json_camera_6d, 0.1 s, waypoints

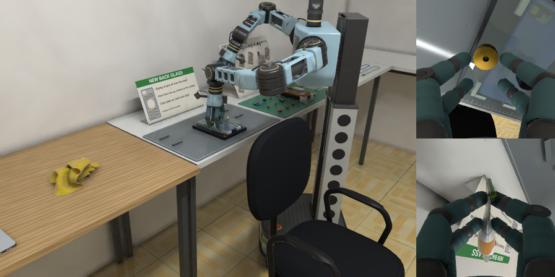R 55 -317 1925, -46 84 28, 29 44 -85, 0, tips 19 -4 129, 19 9 129, -19 13 129, -19 -11 130. L 30 -67 1630, 0 91 42, 31 -40 86, 32, tips 19 24 131, 19 -24 131, -19 -24 131, -19 24 131. Base. Camera 685, 0 -90 -43
{"right": {"position": [0.055, -0.317, 1.925], "rotation": [0.841, 0.307, 0.446, 0.289, 0.442, -0.849], "gripper": 0.000, "thumb": [0.019, -0.004, 0.129], "index": [0.019, 0.009, 0.129], "middle": [-0.019, 0.013, 0.129], "ring": [-0.019, -0.011, 0.130]}, "left": {"position": [0.030, -0.067, 1.630], "rotation": [-0.951, -0.131, 0.279, 0.308, -0.401, 0.863], "gripper": 0.032, "thumb": [0.019, 0.024, 0.131], "index": [0.019, -0.024, 0.131], "middle": [-0.019, -0.024, 0.131], "ring": [-0.019, 0.024, 0.131]}, "base": [0.000, 0.000, 0.000]}

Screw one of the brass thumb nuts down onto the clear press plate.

{"right": {"position": [0.055, -0.317, 1.925], "rotation": [0.840, 0.308, 0.446, 0.289, 0.442, -0.849], "gripper": 0.000, "thumb": [0.019, 0.006, 0.124], "index": [0.020, -0.006, 0.122], "middle": [-0.018, -0.006, 0.120], "ring": [-0.018, 0.007, 0.121]}, "left": {"position": [0.030, -0.068, 1.630], "rotation": [-0.950, -0.135, 0.283, 0.314, -0.407, 0.858], "gripper": 0.024, "thumb": [0.019, 0.019, 0.131], "index": [0.019, -0.018, 0.131], "middle": [-0.019, -0.019, 0.131], "ring": [-0.019, 0.019, 0.131]}, "base": [0.001, 0.000, 0.000]}
